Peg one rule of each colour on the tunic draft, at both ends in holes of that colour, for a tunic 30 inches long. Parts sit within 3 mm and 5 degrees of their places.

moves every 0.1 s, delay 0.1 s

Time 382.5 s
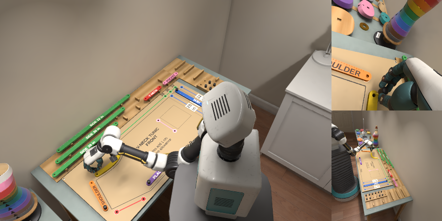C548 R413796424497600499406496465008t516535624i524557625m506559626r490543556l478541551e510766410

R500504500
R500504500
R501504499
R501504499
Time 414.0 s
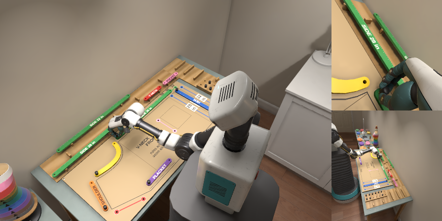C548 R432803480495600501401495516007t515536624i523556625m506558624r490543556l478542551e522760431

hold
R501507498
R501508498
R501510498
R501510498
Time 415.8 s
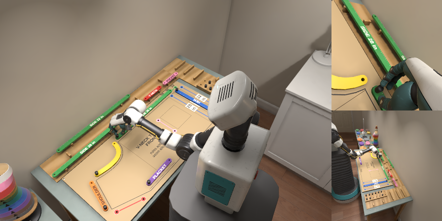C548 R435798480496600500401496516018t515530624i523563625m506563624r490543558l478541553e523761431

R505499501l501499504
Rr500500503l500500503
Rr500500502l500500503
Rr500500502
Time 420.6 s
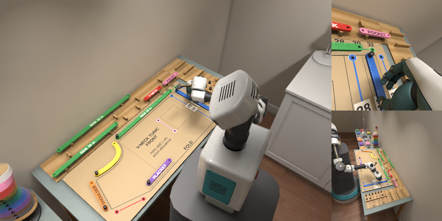C548 R536796549499600503491497600021t515529624i524566626m506564625r490540566l479539559e603737474

R550498534500520499500
R549498533501519500500
R547498530501518500500
R539500525500515500500
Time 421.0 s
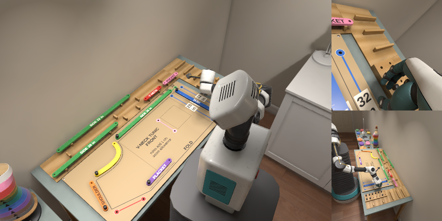C548 R556796563500600503518497598021t515529624i524566626m506564625r490540566l479539559e605727479

R527503517500510499500
R514505508500505499500
R506502502
hold
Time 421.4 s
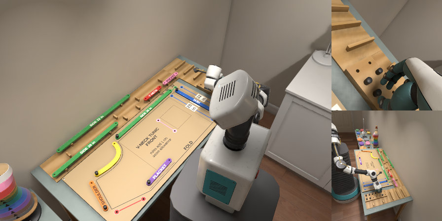C548 R568797571501600503533497594021t515529624i524566626m506564625r490540566l479539559e603729479

hold
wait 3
R499497499
R498497499
hold
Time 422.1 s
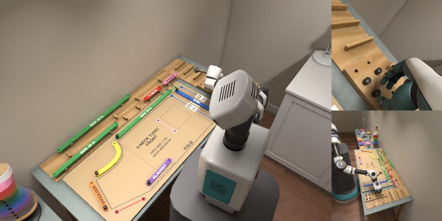C548 R568798572501600503533497594021t515529624i524566626m506564625r490540566l479539559e602730479

hold
hold
R500505500500501500500
R500513500
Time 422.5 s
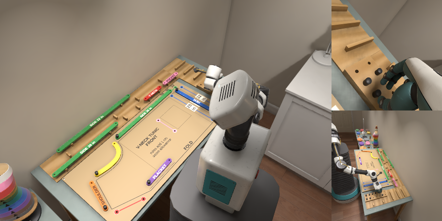C548 R568797572501600503533497594021t515529624i524566626m506564625r490540566l479539559e602730479

R499517499
R499514499501500500500
R499508499
hold
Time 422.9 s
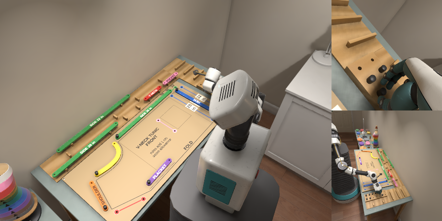C548 R568803572501600503534497594021t515529624i524566626m506564625r490540566l479539559e598737477

hold
hold
Rt500504501i500493500m500495500
hold
Ri500492499m500495500
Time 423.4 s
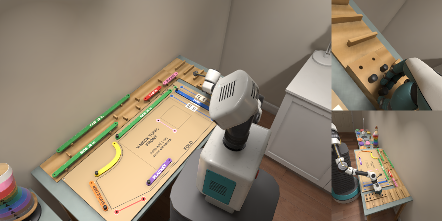C548 R568805572501600504534496594019t515530624i524564626m506564626r490540566l479539559e597738476

Rt500502499i500497499m500499499
Rt501506498i499495499m500497499r500500499
Rt501511496i499495498m500495498r500500497l500500498
Rt501509498m500496499
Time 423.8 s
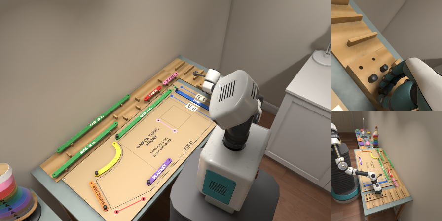C548 R568805572501600504534496594010t515533624i524558626m506559625r490540566l479539559e597738476

Rr500500497l501500497
Rr500500497
Rm500496498r500500497l501501498
Rr500500497l500500498
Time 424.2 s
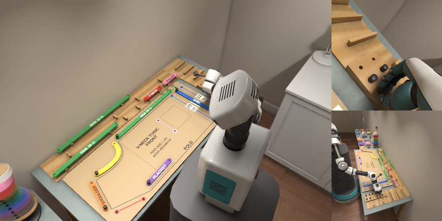C548 R568805572501600504534496594008t515535624i524557625m506559625r490540562l479539556e597738476

hold
R500492499i499496499r500500497l500500498
R500481499
R499470498
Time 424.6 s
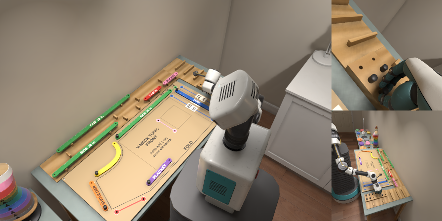C548 R568804572501600504534496594008t515534624i524557625m506558625r490540560l479539554e597737476

R496465495500499500500r500501498l500501498
R486469488500495500500
R471480478500488500500t501509497
R460491470499483500500t501508498r499501499l500501499
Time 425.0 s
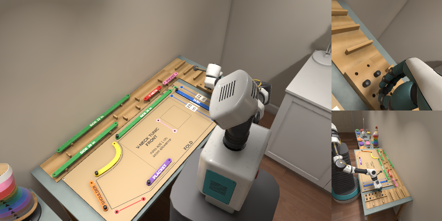C548 R566793571501600504532496595008t515534624i524557625m506558625r490541557l479541552e605723481

R455497466499481500500r499502499
R454498466500480500500i499495498
R453499465500479500500t501507498i499496499
R454498466500480500500t501508498
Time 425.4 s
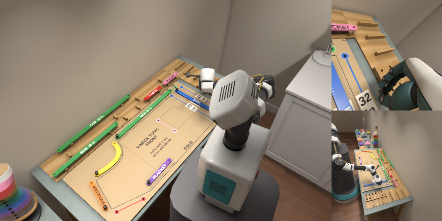C548 R549791558500600504507496600008t515534624i524557625m506558625r490543556l478542551e607719481

R453498466499480500500t501509497i499496499
R452498465499480500500t501507498
R453498466500480501500
R453499466500480501500
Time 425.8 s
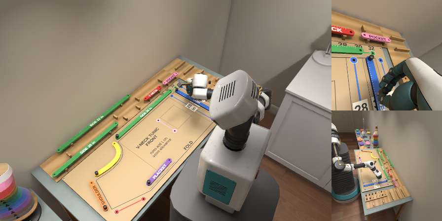C548 R531791545500600504479496598008t515535624i524557626m506558625r490543556l478542551e605733476

R453499466500479500500t500507498l500500501
R453499466500479500500
R453499466500479500500
R453499466500480500500
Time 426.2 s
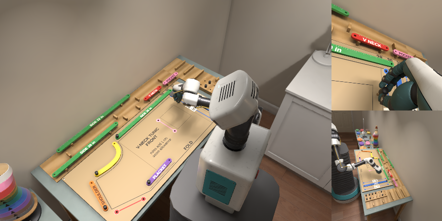C548 R512791531498600503453496588008t515534624i524557626m506558625r490543556l478542551e594749467

R453499466500480500500
R453499466500480500500
R454499466500480500500
R454498466500479500500
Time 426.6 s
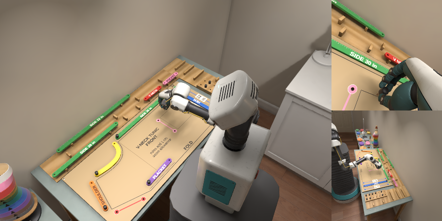C548 R493791518498600503431496572008t515534624i524557626m506558625r490543556l478542552e577762457

R454498466500479500500
R454498466500480500500
R453499466500480500500
R453499466500480500500
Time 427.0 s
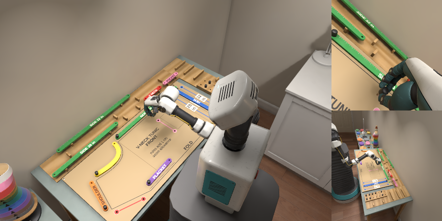C548 R475791505497600502413496550008t515534624i524557626m506558625r490543556l478542552e559767447

R454499466500480501500
R454498466500480501500
R454498466500479500500
R454498466500479500500
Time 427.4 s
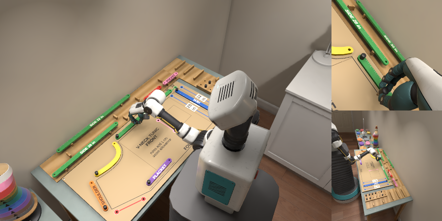C548 R457791491496600501403496524008t515534624i524557626m506558625r490543556l478542552e541767439

R454498465500480500500
R456499466500481501500
R458499468500482501500
R468503476500486500500
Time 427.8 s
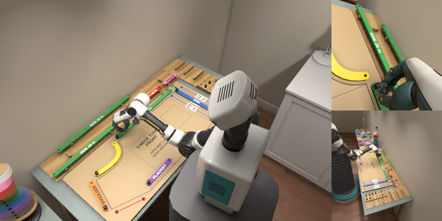C548 R438791478497600500400497496008t515534624i524557626m506558625r490543556l478542552e524761433

R479508484500491500500t501509497m500495498l501500500
R491510492t501510497i499495498
Rt501507498i499496499m500496498
hold
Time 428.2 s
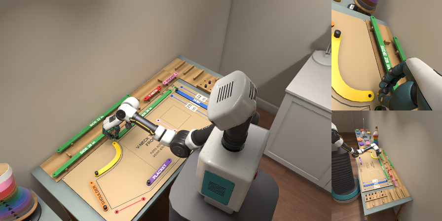C548 R428794471497600499402497482008t515535624i524557626m507558625r490543556l478542552e517756432

Rm499496498
hold
R500499499
hold
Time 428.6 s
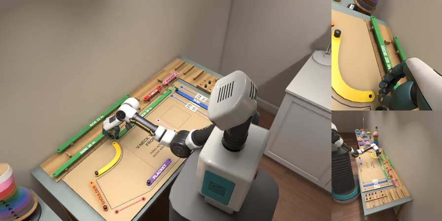C548 R428794471496600499402496482008t515534624i524557626m506558625r490543556l478542551e517756432

R501499498
R501501497
R502503496
R502504496
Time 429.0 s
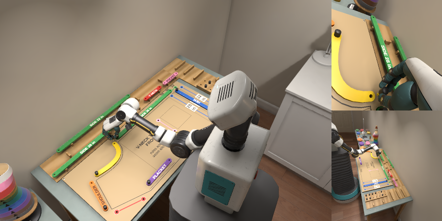C548 R428795470496600499402496483008t515534624i524557626m506558624r490543556l478542551e517757431

R502503496
R501503496500499500500
R501503497
R501504497
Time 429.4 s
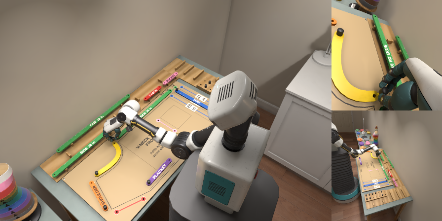C548 R429797469496600499402496482008t515534624i524557626m506558624r490543556l478542551e518757431

R501504498
R501504498
R500503499
R499501500
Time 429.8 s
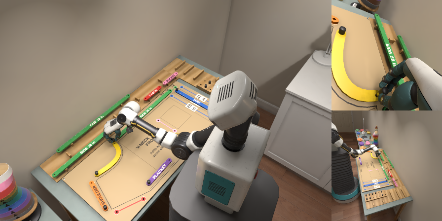C548 R429799469497600499402496482008t515534624i524557626m506558624r490543556l478542551e518758430

R499500500
R500501499
R501503499
R501505499t500507498
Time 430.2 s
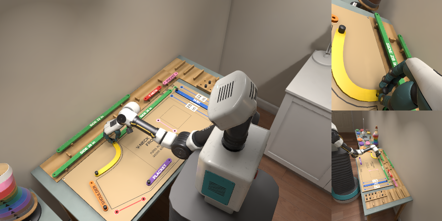C548 R429800469496600499402496482008t515534624i524557626m506558624r490543556l478542551e518758431

R500498499t500509498i499495498
Rt500509497l500500499
hold
hold
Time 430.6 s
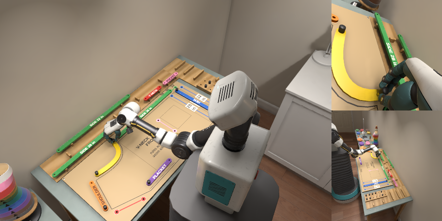C548 R429800469496600499402496482008t515534624i524557626m506558624r490543556l478542551e518757431

R501497498
hold
R501499498t501510497i499494498m500495498
R501502499t501511497
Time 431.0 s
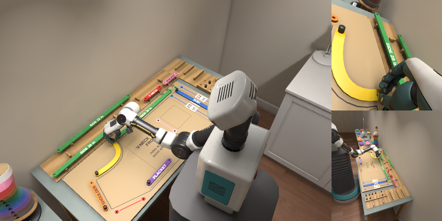C548 R429800469496600499402496482008t514535624i524557625m506558624r490543556l478542551e518758431

R501505499
R502506499t501512497
R502508499t501513496i498493498m500494498
R502510499t501515495i498492497m500493497
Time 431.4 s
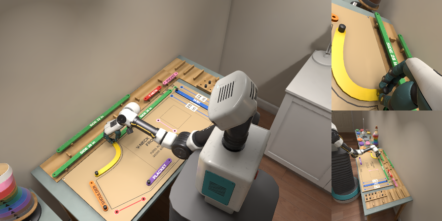C548 R429801469496600499402496482007t514535624i524557625m506558624r490543556l478542551e518758431

R501511499t501517494i498491496m500492497
R501511499
R501510499
Ri498492497
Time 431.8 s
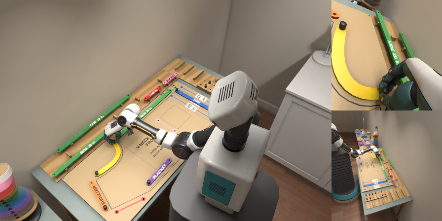C548 R429804469496600499402496482007t514535624i524556625m506558624r490543556l478542551e518758431

hold
hold
R502501498t501509497i499495498m500495498
R501499498t500501500i500499500m500499500
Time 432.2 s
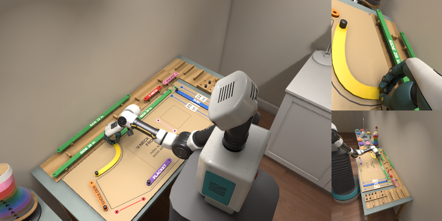C548 R429804469496600499402496482007t514535624i524556625m506558624r490543556l478542551e518758431

R501495498t500498500i500502500m500502500
R501491498t500496500i500504500m500504500
R501484498t500495500i500507500m500506500r500499502l500499501
R502481499t501495500i500507500m500506500r500497503l500499504
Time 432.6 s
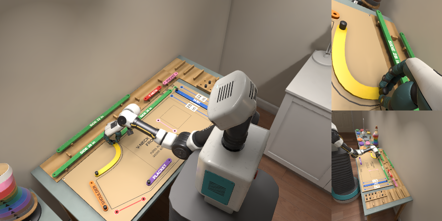C548 R429803469497600499402496482013t514532624i524559625m506561625r490543556l478542551e518758431

R506485503t501498500i500504500m500503500r500498506l501497504
R510493507r500499504l501499505
R510498508r500500503
R507499505r500500502l500500503
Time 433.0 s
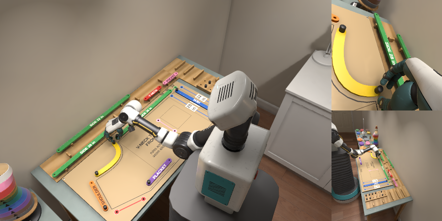C548 R432798471496600499402496482021t514529624i524565625m506565625r490540561l478539556e520759431

R504499502r500500502
Rr500500502
Rr500500502l501500502
Rr500500502
Rr500500502
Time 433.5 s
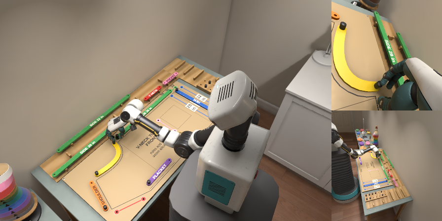C548 R433799472497600499402496482021t514529624i524565625m506565625r490540565l478539559e521759433

hold
hold
hold
R501499499
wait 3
R499499499
R497499499501500500500
R497500499
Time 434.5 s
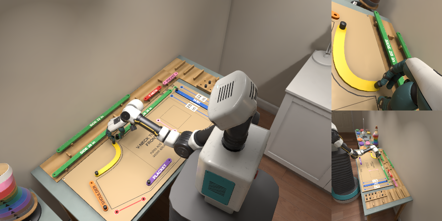C548 R433799472497600499402496482021t514529624i524565625m506565625r490540566l479539560e521759433

R499501499
R501502499
R502503499
R502504499
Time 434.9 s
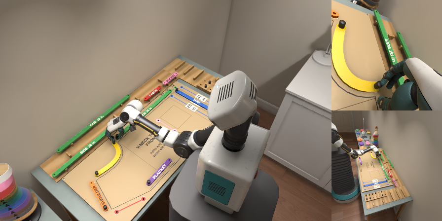C548 R432800473496600500402496482021t514529624i524565625m506565625r490540566l479539560e520759433

R502505499
R503507499i499501501m500500501
R503509499
R503510499
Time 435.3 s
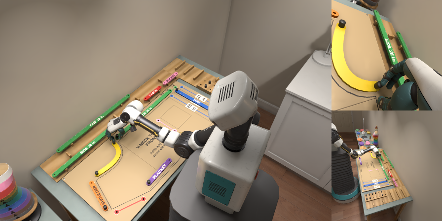C548 R432801473495600500402495482021t514529624i524564625m506565625r490540566l479539560e521759433

R503510499
hold
hold
R504499500i501502501
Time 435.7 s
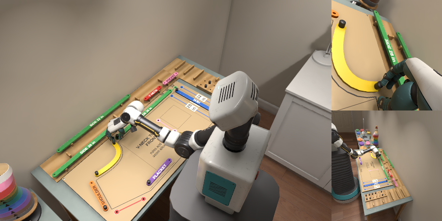C548 R432801472494600500402494482020t514529624i523564625m506565626r490540566l479539560e521759433

R506489501
R515484510500503498500
R526482520500507500500
R539489529500510500500i500499499
